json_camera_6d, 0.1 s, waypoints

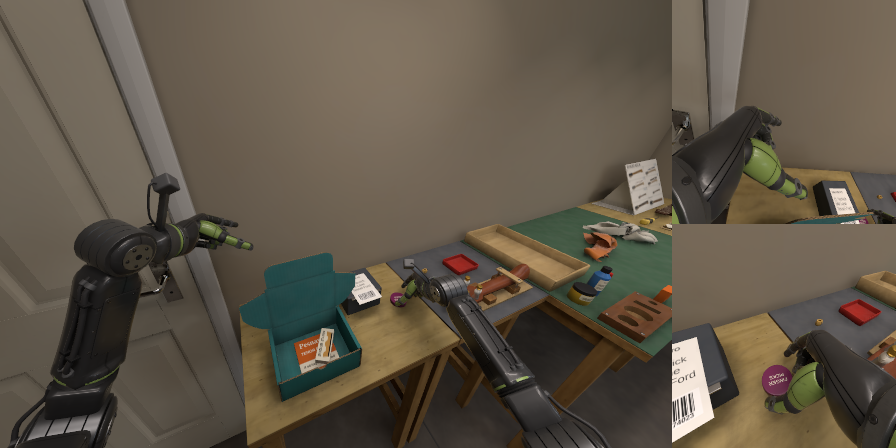R 216 228 736, -45 65 62, 46 -43 78, 48, tips 15 4 125, 15 89 126, 6 44 74, -10 41 66, -21 39 59. L -222 24 517, 68 23 69, 59 39 -71, 71, tips 15 12 123, 16 -105 124, 6 -44 74, -10 -40 66, -22 -39 60. Base. Camera 1448, 0 -88 -48
{"right": {"position": [0.216, 0.228, 0.736], "rotation": [-0.770, -0.629, 0.104, 0.456, -0.429, 0.779], "gripper": 0.048, "thumb": [0.015, 0.004, 0.125], "index": [0.015, 0.089, 0.126], "middle": [0.006, 0.044, 0.074], "ring": [-0.010, 0.041, 0.066], "little": [-0.021, 0.039, 0.059]}, "left": {"position": [-0.222, 0.024, 0.517], "rotation": [0.435, -0.891, -0.129, 0.586, 0.388, -0.711], "gripper": 0.071, "thumb": [0.015, 0.012, 0.123], "index": [0.016, -0.105, 0.124], "middle": [0.006, -0.044, 0.074], "ring": [-0.010, -0.040, 0.066], "little": [-0.022, -0.039, 0.060]}, "base": [0.000, 0.000, 0.000]}

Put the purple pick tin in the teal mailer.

{"right": {"position": [0.213, 0.241, 0.744], "rotation": [-0.770, -0.629, 0.104, 0.457, -0.431, 0.778], "gripper": 0.034, "thumb": [0.015, 0.015, 0.124], "index": [0.015, 0.079, 0.126], "middle": [0.006, 0.043, 0.074], "ring": [-0.010, 0.041, 0.066], "little": [-0.021, 0.039, 0.059]}, "left": {"position": [-0.223, 0.024, 0.517], "rotation": [0.435, -0.891, -0.128, 0.586, 0.388, -0.711], "gripper": 0.073, "thumb": [0.015, 0.012, 0.124], "index": [0.016, -0.105, 0.124], "middle": [0.006, -0.045, 0.073], "ring": [-0.010, -0.040, 0.066], "little": [-0.021, -0.040, 0.059]}, "base": [0.000, 0.000, 0.000]}
